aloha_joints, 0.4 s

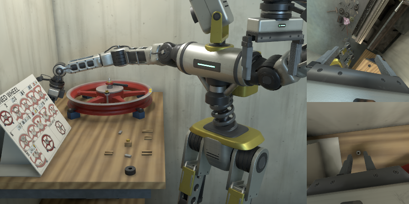R joints 20 82 -28 51 -91 60 3, 355 -739 67, 26 -20 -95, -62 -79 0, 33. L joints 161 60 -126 95 -55 115 -85, 340 350 433, 0 0 -100, 89 -46 0, 110. Torso joints 465. Base. Camera 1047 701 616, -66 -68 -32, -72 70 -1
[2.803, 1.051, -2.193, 1.658, -0.968, 2.013, -1.491, 1.00, 0.343, 1.438, -0.486, 0.891, -1.595, 1.051, 0.047, 0.30, 0.465, 0.000, 0.000, 0.000]

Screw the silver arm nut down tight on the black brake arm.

[2.803, 1.050, -2.193, 1.659, -0.968, 2.013, -1.491, 1.00, 0.321, 1.424, -0.484, 0.884, -1.569, 1.007, -0.022, 0.30, 0.465, 0.000, 0.000, 0.000]
